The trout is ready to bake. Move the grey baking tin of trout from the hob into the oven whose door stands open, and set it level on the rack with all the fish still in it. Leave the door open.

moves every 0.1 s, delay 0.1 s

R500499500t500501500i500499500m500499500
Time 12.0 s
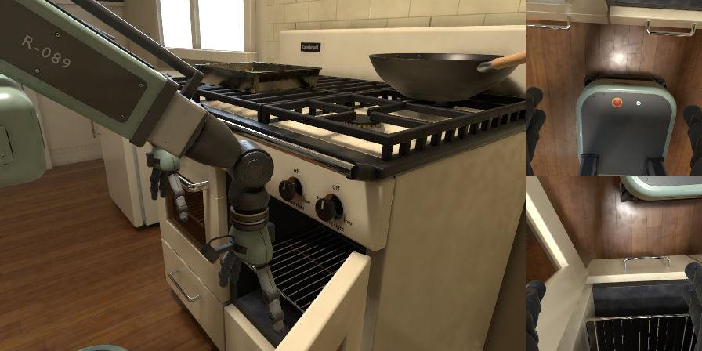C521 R488608376500600500442500581126t500425646i512574647m488574647e469533369 L439596445500600500558500419126t500575645i512426647m488426647e419522438

R499498500500501501500t500512500i500488500m500488500 L499500501
R497496499499502502500 L497501503500499501500
R492492498498505503500t500510499i500490499m500490499 L493503508499497501500
R487487497497508505500t500507499i500490499m500490499 L488505513499495502500
R483482497495512508500t500506500i500489500m500489500 L483507517499493503500
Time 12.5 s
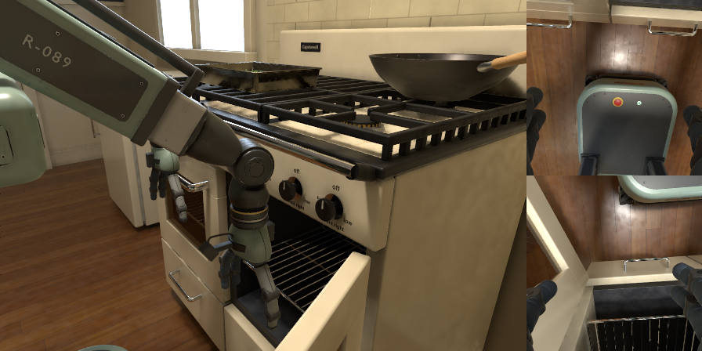C521 R487607375498600499444500583107t500437646i512561647m488561647e469532369 L438596446499600500559500419126t500575645i512426647m488426647e418523439

R480478497494515510500t500506500i500488500m500488500 L479508520499491503500
R480475497492516511500t500506500i500488500m500488500 L476509522498490504500
R480473497491516511500t500507500i500488500m500488500 L475509523498489504500
R481472499490517510500t500508500i500495500m500495500 L475508524498489504500
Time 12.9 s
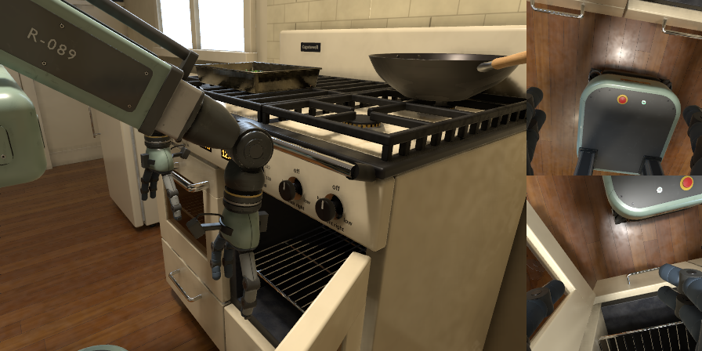C521 R480600374487599493459500591086t500445646i512548647m488548647e469526370 L431599453496600498567501426126t500575645i512426647m488426647e415525445

R482470501489517510500t500509500i500495500m500495500 L475506524499489503500
R483468503488516509500t500509500i500496500m500496500 L475503525499489502500
R484466505487516508500t500509500 L475501525499488502500
R485463509486516506500t500504500i500494500m500494500 L475498527499487502500
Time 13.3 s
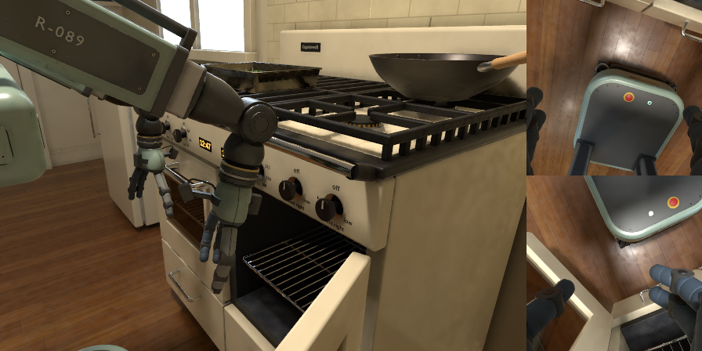C521 R473589374472595485478509597068t500455646i512540647m488540647e470519374 L422602462493600494577502436126t500575645i512426647m488426647e409527453

R486459513485516505500t500504500i500499500m500499500 L475494530500487502500
R487455518484515502500t500508499i500494499m500494499 L476488534500486501500
R489451523484514499500t500502500i500501500m500501500 L476483538500485500500
R490449529485513495500t500499500i500502500m500502500 L475477540500485500500
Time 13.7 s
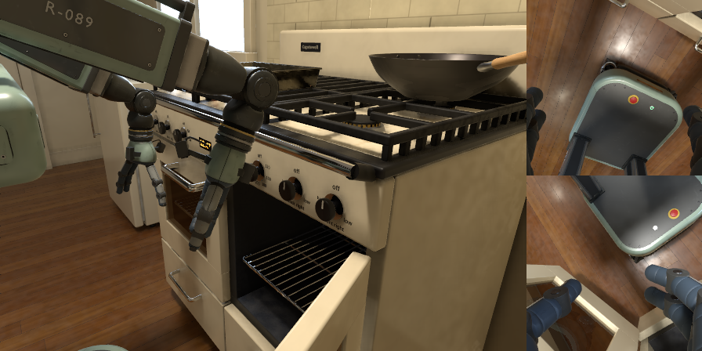C521 R468577377464590476495524597059t500460646i512537647m488537647e470511382 L414601471492599492585503448126t500575645i512426647m488426647e403526463

R491448534487512491500 L474472541501485501500
R492449538489511487500 L473466540501486501500
R493452541492510484500 L474462537500487501500
R494456541494509482500 L475460533499488501500
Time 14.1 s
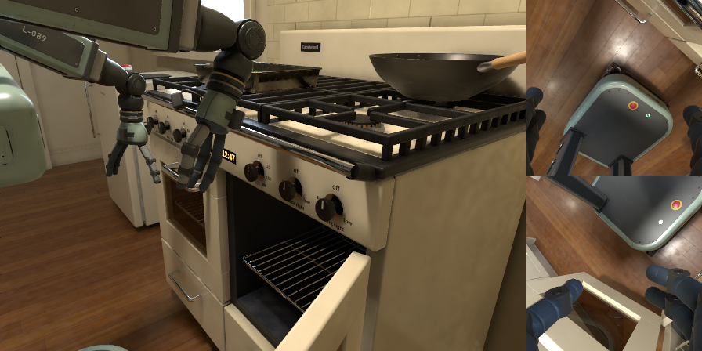C521 R464556389467588464515542590059t500461645i512537646m488537646e465497395 L404591487494599491594503467126t500575645i512426647m488426647e395519475

R495461540497509481500 L477459529499489501500
R496467538500508480500 L479459525500491501500
R496471535502508480500 L482459521500492501500
R498476533503508480500 L484459518500493501500
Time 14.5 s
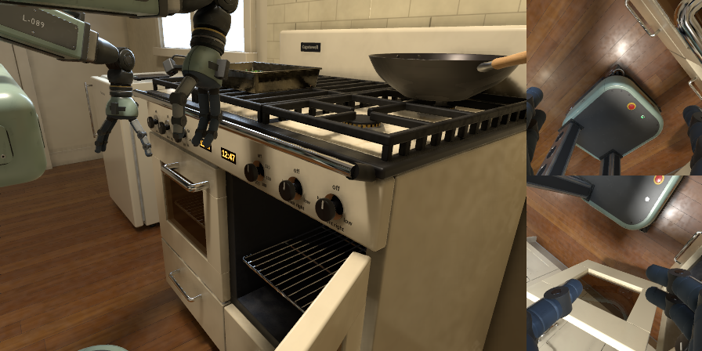C521 R463541404485591462535541584059t500461645i512538646m488538646e456484408 L395576499495599489598503481126t500575645i512426647m488426647e388507484

R499479532505508480500 L486460516499494501500
R501482532507508481500 L488460514499495500500
R501484532508508481500 L489460511500496500500
R503487532509507482500 L490460509500497500500
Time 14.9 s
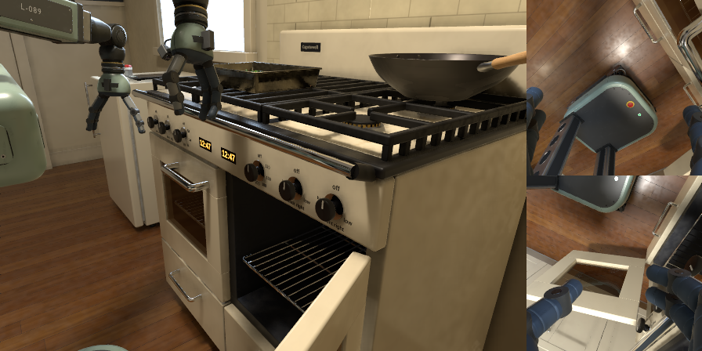C521 R463533416505595468552525582059t500461645i512538646m488538646e447477415 L389561505495599488599503489126t500575645i512426647m488426647e383496489

R504488532511507482500 L491461508500497500500
R504489532512506482500 L492461507501497500500
R504490533513506483500 L493461506501497500500
R505491535514505483500 L493460505501498500500
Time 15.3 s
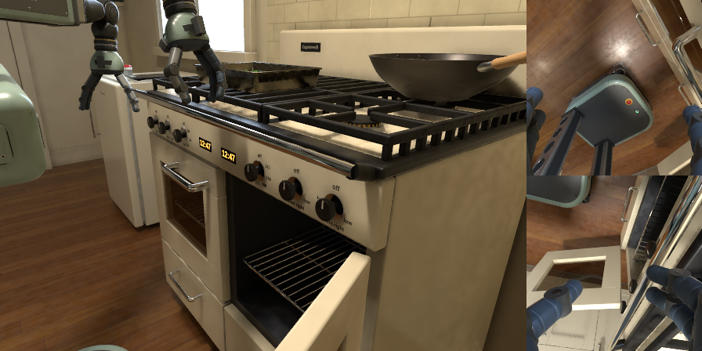C521 R464529428524594478563502578059t500461645i512538646m488538646e439473419 L386547508496599488600503493126t500575645i512426647m488426647e380485492

R505491538515505484500 L494460505502498500500
R504490541516504485500 L495460505503498500500
R503490543516504486500 L496460504503498499500
R502490546517503486500 L496459504504498499500
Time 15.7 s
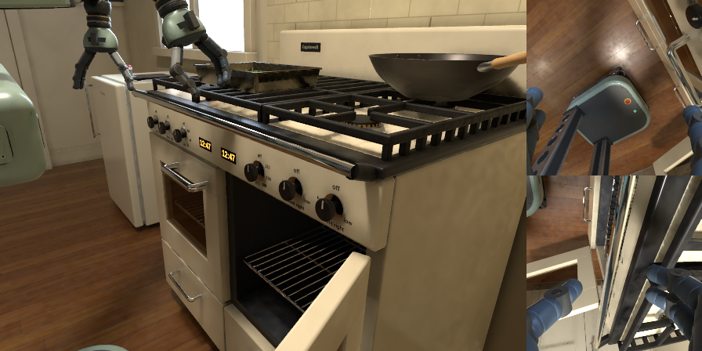C521 R467525442543590492565475572059t500461645i512538646m488538646e432473424 L384533510497600491600503496126t500575645i512426647m488426647e378474492

R501490550518502487500 L496459503505499498500
R498489554519501488500 L496458503506499498500
R496490557519500489500 L497458502507499498500
R492491559519499490500 L497458502507499498500
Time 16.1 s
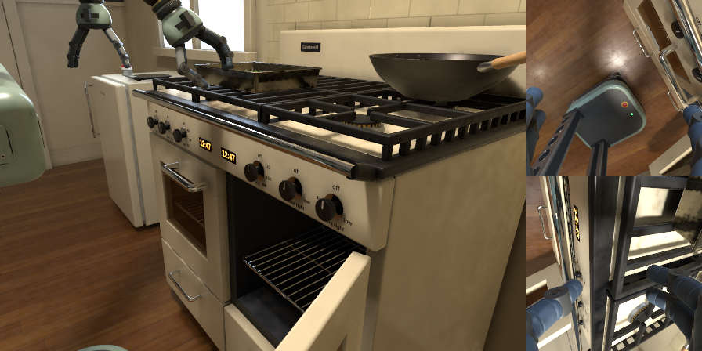C521 R467522461557582509561450561060t500461645i512538646m488538646e426474431 L382518512499600497600501498126t500575645i512426647m488426647e376462490

R489492560520498491500 L497458501508499498500
R486494560519497493500 L498459500508499498500
R483496559519496495500 L498460499508499498500
R482498554517496497500 L498464498508499498500
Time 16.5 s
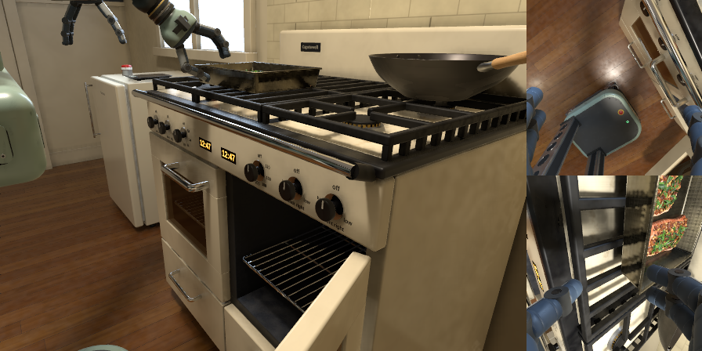C521 R464519483566570528553430548060t500461645i512538646m488538646e420477441 L381502513502600507600498499126t500575645i512426647m488426647e373451486

R481500546514496498500 L498468498507499498500
R485501535511496498500 L499476498505500499500
R489501523508497499500 L500483499503500499500
R494501513 L500491499
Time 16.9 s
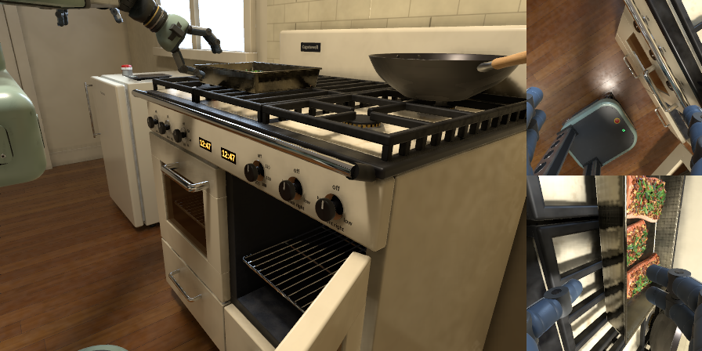C521 R457518502567561543549421536060t500461645i512538646m488538646e414481450 L380491512505599515600495500126t500575645i512426647m488426647e372442482

L500495500501500500500
hold
hold
hold
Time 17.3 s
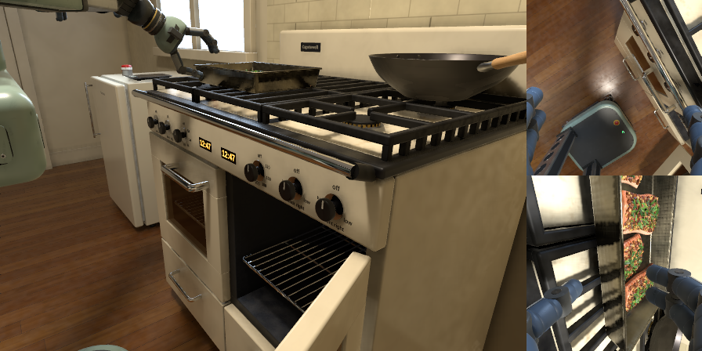C521 R456519505566559546548419534060t500461645i512538646m488538646e413482452 L380488512505598517600495500126t500575645i512426647m488426647e371441481

hold
hold
R501499499
R502498499
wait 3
R503501501t500505500i500495500m500495500
